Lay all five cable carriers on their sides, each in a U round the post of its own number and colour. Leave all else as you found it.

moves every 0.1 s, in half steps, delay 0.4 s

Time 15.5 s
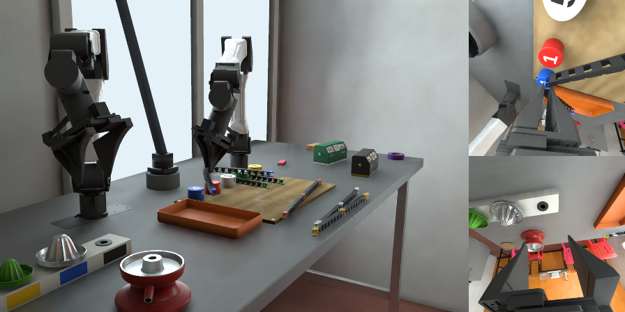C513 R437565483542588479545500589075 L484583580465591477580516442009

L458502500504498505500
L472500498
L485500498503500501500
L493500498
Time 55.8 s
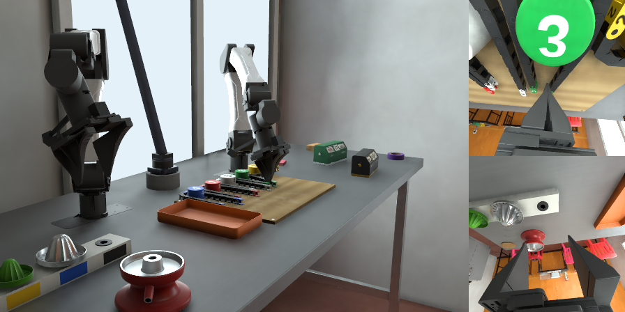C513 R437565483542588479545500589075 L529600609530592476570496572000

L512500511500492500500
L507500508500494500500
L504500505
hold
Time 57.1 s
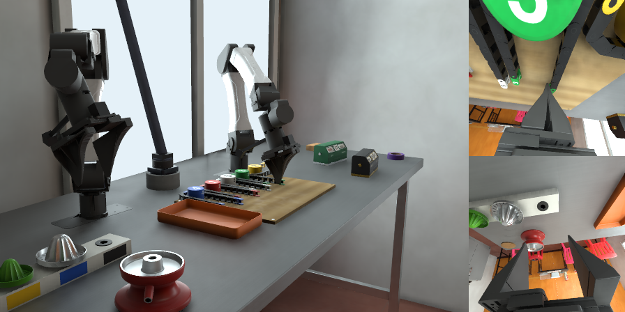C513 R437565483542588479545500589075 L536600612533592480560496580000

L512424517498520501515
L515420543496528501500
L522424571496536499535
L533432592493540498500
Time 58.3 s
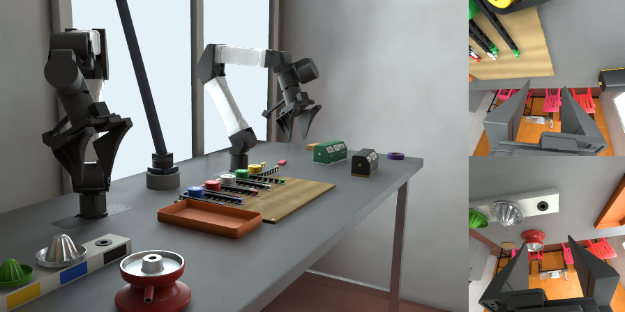C513 R437565483542588479545500589075 L551571636523589462587499550060

hold
hold
hold
hold
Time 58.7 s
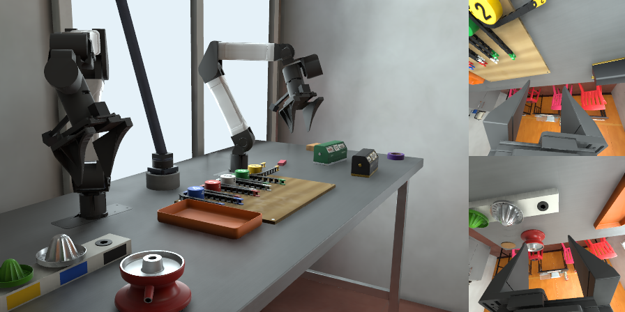C513 R437565483542588479545500589075 L554567644519588457591500541060

hold
hold
hold
hold
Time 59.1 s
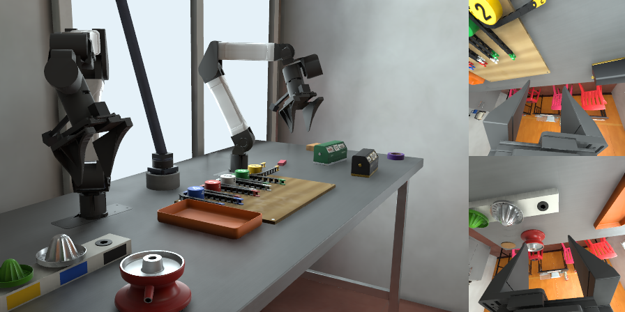C513 R437565483542588479545500589075 L554567644519588457591500541060

hold
hold
hold
hold
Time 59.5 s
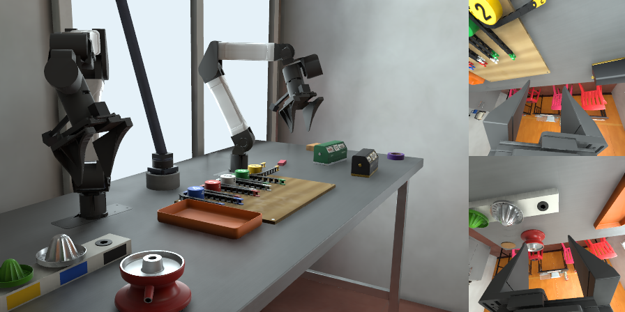C513 R437565483542588479545500589075 L554567644519588457591500541060

done
